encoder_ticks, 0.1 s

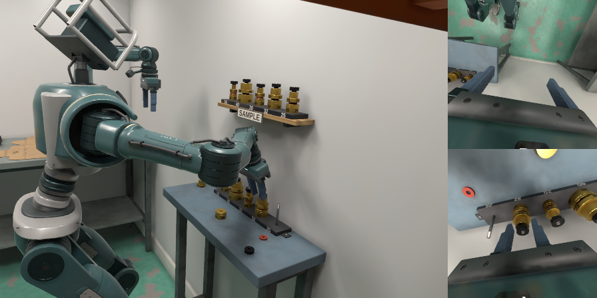R joints 81 53 -85 105 -110 76 -131, 525 -233 95, 34 3 -94, -8 100 0, 37. L joints -3 123 31 123 132 -92 44, 303 286 313, 0 0 -100, 0 100 0, 110. Torso joints 346. Base. Camera -48 -1029 494, 46 85 -25, 88 -47 6
2973,2645,1086,3237,793,2916,556,37,2015,3450,2401,3446,3551,1005,2546,110,346,0,0,2048

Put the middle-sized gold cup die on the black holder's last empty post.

2956,2674,1079,3346,760,2929,638,49,2014,3450,2401,3445,3551,1006,2545,110,346,0,0,2048
